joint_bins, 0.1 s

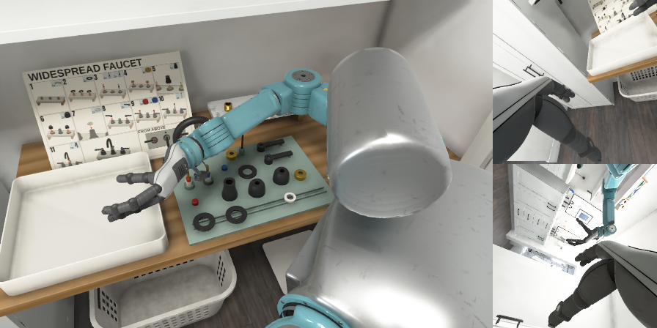R joints 100 20 -90 103 45 2 -28, 497 170 243, 65 74 -16, -69 67 26, 96, tips 15 -12 123, 21 106 124, 4 106 125. L joints 75 122 -36 121 112 -72 11, 335 467 257, 0 0 -100, -100 0 0, 96, tips 15 12 123, 21 -106 124, 4 -106 125. Torso joints 230. Base. Camera 81 375 709, 40 -60 -69, -82 -57 2

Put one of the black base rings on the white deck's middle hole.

129 136 133 137 131 102 159 255 128 128 128 128 128 128 128 128 128 128 128 129 127 129 127 128 255 128 128 128 128 128 128 128 128 128 126 128 128 128
